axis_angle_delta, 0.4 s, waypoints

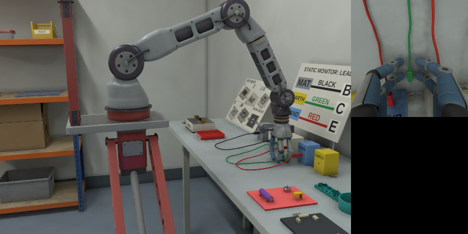R 120 -601 17, -1 -1 -100, 99 -10 0, 24, tips 19 -20 147, 18 20 146, -18 20 146, -18 -20 147. Base. Camera -1064 131 467, 95 -24 -20, -25 -97 -2

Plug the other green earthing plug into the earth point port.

position: 0.0 0.0 -0.4; rotation: 0.51 -0.81 0.27 0.2; gripper: 1.6; thumb: 0.0 0.5 0.0; index: 0.0 -0.4 0.0; middle: 0.0 -0.4 0.0; ring: 0.0 0.5 0.0
base: 0.0 0.0 0.0
